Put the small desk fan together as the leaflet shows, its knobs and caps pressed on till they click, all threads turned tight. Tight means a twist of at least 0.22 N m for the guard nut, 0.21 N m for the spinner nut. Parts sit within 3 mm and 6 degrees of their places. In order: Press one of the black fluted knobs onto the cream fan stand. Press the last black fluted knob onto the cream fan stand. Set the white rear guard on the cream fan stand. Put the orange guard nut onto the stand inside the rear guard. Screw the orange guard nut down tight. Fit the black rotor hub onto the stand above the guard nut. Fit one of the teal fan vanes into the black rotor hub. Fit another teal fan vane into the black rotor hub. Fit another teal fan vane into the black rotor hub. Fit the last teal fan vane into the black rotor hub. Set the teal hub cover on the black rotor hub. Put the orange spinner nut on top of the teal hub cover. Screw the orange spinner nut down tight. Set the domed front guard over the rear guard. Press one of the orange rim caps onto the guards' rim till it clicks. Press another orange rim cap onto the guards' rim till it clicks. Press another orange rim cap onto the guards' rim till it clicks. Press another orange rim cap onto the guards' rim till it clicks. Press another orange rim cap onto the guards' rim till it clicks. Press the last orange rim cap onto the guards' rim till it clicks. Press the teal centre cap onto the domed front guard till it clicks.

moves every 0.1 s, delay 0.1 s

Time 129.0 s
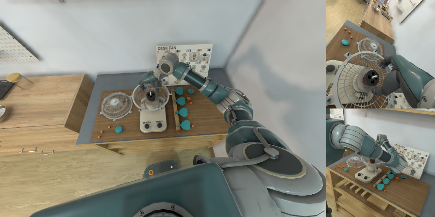C561 R479628350500600500404500527068t515505625i524588626m507588625r490541565l478540558e572599307 E486560

hold
Rl501500501
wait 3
Ri499501500m500499500
Rt500496500i497506500m499487496
Rt500490500i494512500m498466480
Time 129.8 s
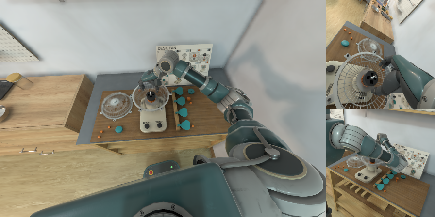C561 R479627350500600500404500527068t515504625i523590626m506585625r490541566l479540559e572599307 E486560

Rt500485499i493515499m499460462
Rt500487498i494511498m501470459
hold
hold
Rm500499494
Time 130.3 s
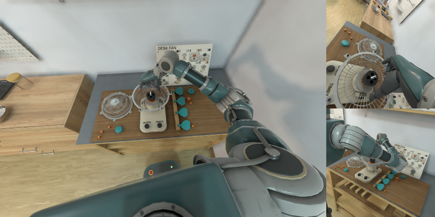C561 R479627350500600500404500527071t515488623i515605624m506543579r490541566l479540559e572599307 E486560

Rm500500495
hold
hold
R502489496500502500500t500510502i499491502
R505480494500504500500t500515501i499485501
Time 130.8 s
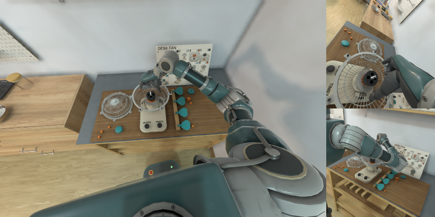C562 R480625350500600500404500528069t515489623i515604624m506543575r490541566l479540559e573598307 E486560

R512481488500509500500t501516498i500484498
R518490482500515500500t500512493i500489493
R522497479500518500500t500511486i500490485
R522501478500518500500t500510485i501489485
R521504479500517500500t501511489i501490490
